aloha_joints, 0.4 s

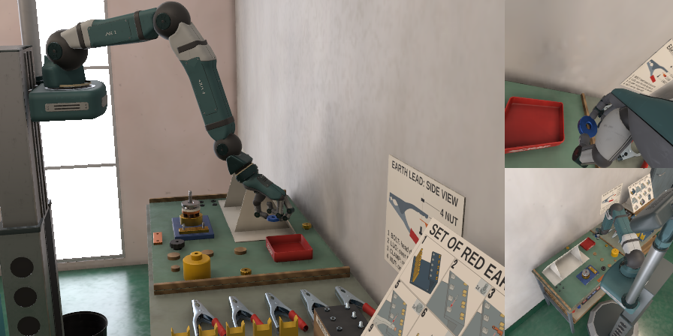R joints 31 71 91 -20 10, 583 -294 134, 7 7 -99, 78 -63 1, 19, tips 17 24 106, 17 70 107, 6 44 65. Torso joints 903. Base. Camera 236 -1801 685, 18 95 -25, 98 -19 -1
[0.546, 1.235, 1.584, -0.341, 0.167, 0.19, 0.017, 0.024, 0.106, 0.017, 0.070, 0.107, 0.006, 0.044, 0.065, 0.903, 0.000, 0.000, 0.000]

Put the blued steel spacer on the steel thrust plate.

[0.497, 1.127, 1.933, -0.571, 0.168, 0.04, 0.018, 0.027, 0.105, 0.018, 0.067, 0.106, 0.006, 0.045, 0.064, 0.903, 0.000, 0.000, 0.000]
